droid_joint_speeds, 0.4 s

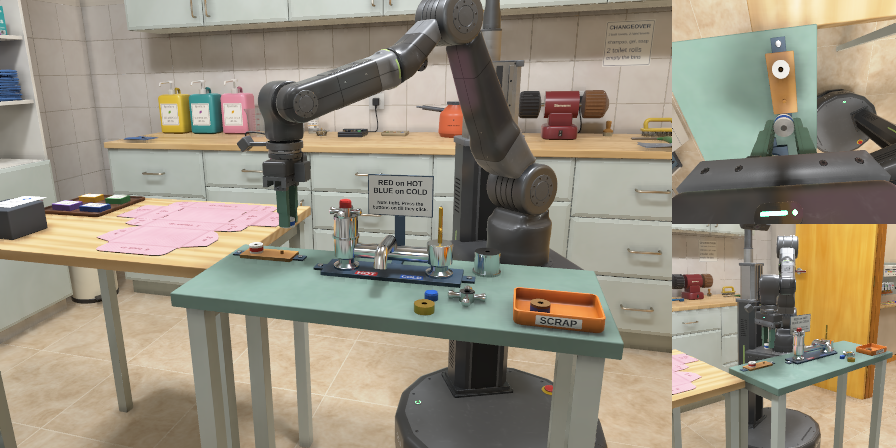R joints 67 39 66 0 74 48, 221 -551 903, 0 0 -100, -91 42 0, 27. Torso joints 328. Camera 1239 -562 1175, -96 10 -27, 11 99 -3

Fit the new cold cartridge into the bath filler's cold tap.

[-0.27, -0.37, 0.16, 0.00, 0.20, 0.27, 0.86, 0.000]
